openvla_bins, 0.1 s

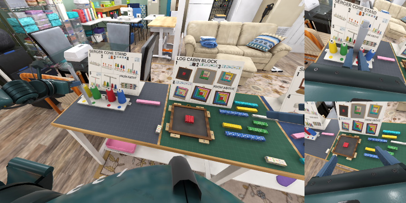R 389 27 319, -17 -5 98, 97 -16 16, 110. L -373 -90 548, 18 -30 94, 98 13 -15, 15. Base. Head 12 44. Camera 566, 0 -72 -70

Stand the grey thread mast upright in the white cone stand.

128 128 128 128 128 128 255 130 121 136 128 129 129 0 128 128 128 128 128
